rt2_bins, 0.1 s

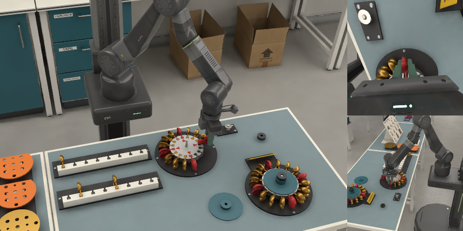R 469 280 44, 0 1 -100, 100 2 0, 14. Base. Camera 1700 -256 1313, -72 23 -65, 27 96 3

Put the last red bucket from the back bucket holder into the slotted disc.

0 128 128 126 128 128 128 255 128 128 128
